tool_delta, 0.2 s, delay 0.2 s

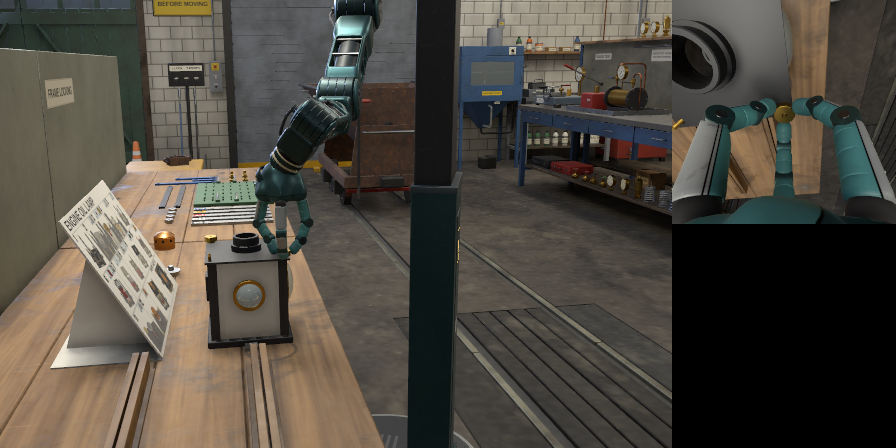R -101 332 1201, 1 100 0, 88 0 -48, 23, tips 0 -19 152, 17 10 152, -17 10 153. Base. Camera 517, 0 23 97, 100 1 0

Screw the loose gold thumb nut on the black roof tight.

R499500500500500412503t500498499i501501499m499501499 B500500500
